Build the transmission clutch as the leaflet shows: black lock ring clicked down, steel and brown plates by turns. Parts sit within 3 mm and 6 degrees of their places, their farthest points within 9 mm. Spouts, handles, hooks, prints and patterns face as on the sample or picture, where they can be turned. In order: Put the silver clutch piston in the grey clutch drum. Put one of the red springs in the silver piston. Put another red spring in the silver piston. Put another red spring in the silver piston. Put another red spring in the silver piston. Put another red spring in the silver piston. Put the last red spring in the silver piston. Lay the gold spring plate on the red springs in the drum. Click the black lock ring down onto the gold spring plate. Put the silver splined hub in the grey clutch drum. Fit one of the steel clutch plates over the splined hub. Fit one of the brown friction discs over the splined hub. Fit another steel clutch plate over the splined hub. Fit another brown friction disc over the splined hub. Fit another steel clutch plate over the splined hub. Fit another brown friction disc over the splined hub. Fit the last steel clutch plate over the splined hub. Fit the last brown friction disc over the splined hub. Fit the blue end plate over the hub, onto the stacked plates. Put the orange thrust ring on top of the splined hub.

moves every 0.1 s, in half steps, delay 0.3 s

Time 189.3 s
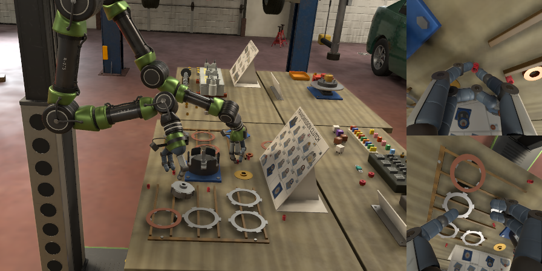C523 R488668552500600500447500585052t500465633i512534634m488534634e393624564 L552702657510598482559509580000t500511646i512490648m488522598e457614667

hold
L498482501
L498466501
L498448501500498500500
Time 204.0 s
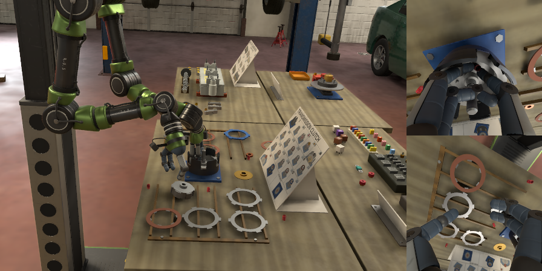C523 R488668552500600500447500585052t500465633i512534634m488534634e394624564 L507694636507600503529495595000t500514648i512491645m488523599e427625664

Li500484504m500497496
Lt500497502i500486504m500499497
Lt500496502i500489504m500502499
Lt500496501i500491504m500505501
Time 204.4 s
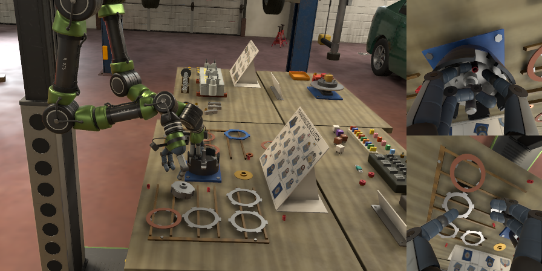C523 R488668553500600500447500585052t500465633i512534634m488534634e394624564 L507694636507600503529495595002t500523646i512486645m488520597e427625664

Lt500499499i500493503m500507499
Lt500501499i500492503m500508498
Lt500502499i500491503m500507498
Li500489503m500505497
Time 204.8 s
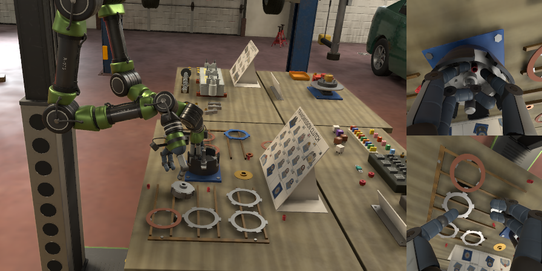C523 R488668553500600500447500585052t500465633i512534634m488534634e394624564 L508694636507600503529496596000t500519648i512485647m488520597e427625664

Li500486503m500501495
Li500484503m500498495
Li500484502m500496498
Lm500494499
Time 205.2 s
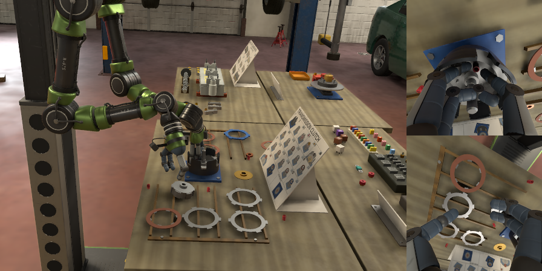C523 R488668552500600500447500585052t500465633i512534634m488534634e394624564 L507694636507600503530495595000t500520647i512487647m488525599e427625664

Li500486501m500494499
Lm500496499
Li500488501m500499500
Lt500501500i500489502m500503502
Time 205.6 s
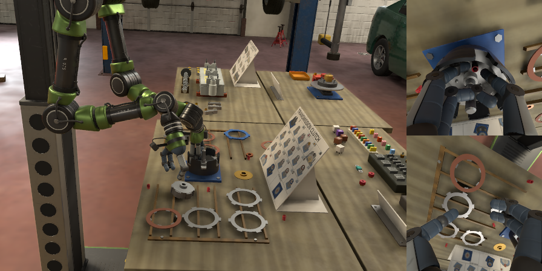C523 R488668553500600500447500585052t500465633i512534634m488534634e394624564 L507694636507600503529495595001t500520647i512484647m488521597e427625664

Li500490502m500506500
Lt500502500i500491503m500508498
Lt500501500i500493503m500508498
Li500493503m500507498
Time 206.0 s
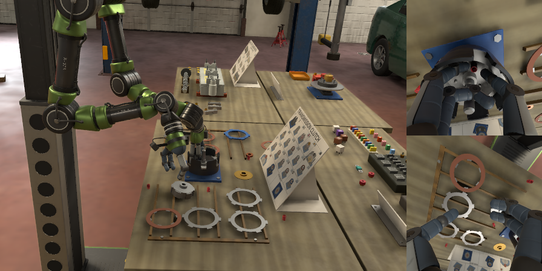C523 R488668553500600500447500585052t500465633i512534634m488534634e394624564 L508694637507600503529495596002t500520647i512483646m488519596e427625665

Lt500499500i500492503m500504497
Li500489504m500500496
Li500486503m500497496
Li500484503m500495499
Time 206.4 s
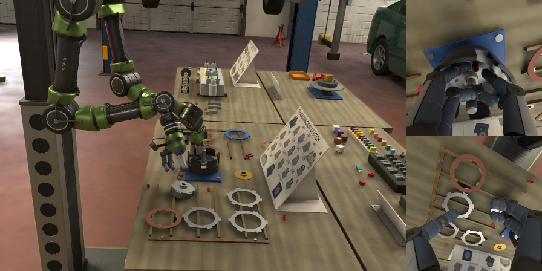C523 R488668552500600500447500585052t500465633i512534634m488534634e394624564 L507694636507600503529495595000t500522647i512487647m488525599e427625664

Li500486501m500494500
Li500487500m500494499
Li500489499m500496499
Li500490500m500499500
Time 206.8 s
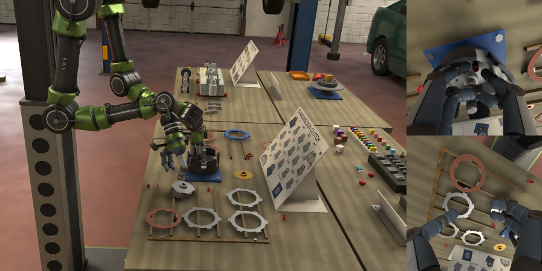C523 R488668552500600500447500585052t500465633i512534634m488534634e394624564 L507694636507600503529495595000t500521647i512485648m488522598e427625664

Li500491501m500503502
Lt500501500i500492503m500506500
Li500495503m500508498
Li500497503m500508498
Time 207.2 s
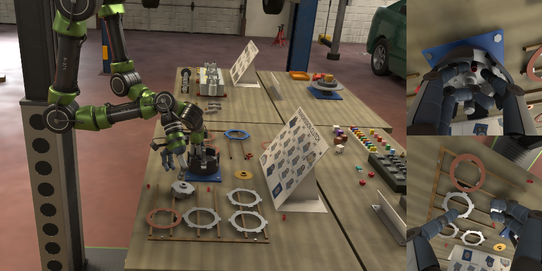C523 R488668553500600500447500585052t500465633i512534634m488534634e394624564 L508694637507600503529495596002t500520647i512484646m488518596e427625665

Li500497503m500507498
Li500495503m500504498
Li500491504m500499497
Li500488503m500496498
